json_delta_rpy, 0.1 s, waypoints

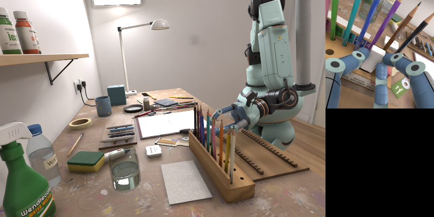R 426 415 83, 97 5 -25, 5 -100 -2, 15, tips 0 -26 152, 10 7 149, -5 6 146. Base. Camera 669 903 328, -16 -94 -30, -98 19 -7

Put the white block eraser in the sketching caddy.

{"arm": {"position": {"x": 0.2, "y": 0.4, "z": -2.2}, "rotation": {"roll": 0.1, "pitch": -0.1, "yaw": 0.0}, "grip": 0.00, "thumb": {"thumb_x": 0.0, "thumb_y": 11.0, "thumb_z": -3.0}, "index": {"index_x": -2.2, "index_y": -2.5, "index_z": -1.8}, "middle": {"middle_x": 6.0, "middle_y": -10.0, "middle_z": -5.6}}, "base": {"forward": 0.4, "left": 0.0, "turn_left": 0.0}}
